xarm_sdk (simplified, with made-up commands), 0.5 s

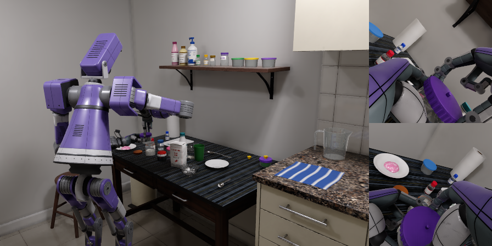R 414 -139 197, 0 1 -100, 97 24 1, 70, tips 20 4 125, 23 90 125, 5 87 125, -10 43 56. L 413 -132 165, 15 -98 -8, -99 -15 0, 65, tips 13 -7 125, 24 -87 126, 7 -87 126, -10 -41 59. Base. Camera -1360 -812 710, 95 22 -23, 22 -97 -2
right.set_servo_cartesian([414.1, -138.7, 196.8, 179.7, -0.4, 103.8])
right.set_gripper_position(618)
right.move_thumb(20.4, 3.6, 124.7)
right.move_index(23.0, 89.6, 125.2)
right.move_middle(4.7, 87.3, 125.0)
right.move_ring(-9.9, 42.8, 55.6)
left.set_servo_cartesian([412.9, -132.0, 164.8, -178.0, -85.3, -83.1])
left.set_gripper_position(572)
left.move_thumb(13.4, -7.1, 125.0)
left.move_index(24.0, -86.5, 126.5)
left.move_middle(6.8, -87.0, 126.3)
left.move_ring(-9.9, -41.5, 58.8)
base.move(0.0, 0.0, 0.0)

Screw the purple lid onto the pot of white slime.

right.set_servo_cartesian([414.0, -138.8, 196.5, 179.9, -0.3, 103.0])
right.set_gripper_position(474)
right.move_thumb(21.6, 62.5, 106.9)
right.move_index(20.3, 56.9, 120.4)
right.move_middle(5.6, 62.2, 119.2)
left.set_servo_cartesian([413.5, -130.8, 165.6, -177.9, -85.2, -82.2])
left.set_gripper_position(821)
left.move_thumb(15.0, 7.1, 124.0)
left.move_index(23.7, -100.2, 125.1)
left.move_middle(6.2, -100.9, 124.6)
left.move_ring(-9.9, -40.4, 66.4)
base.move(0.0, -0.1, 0.0)
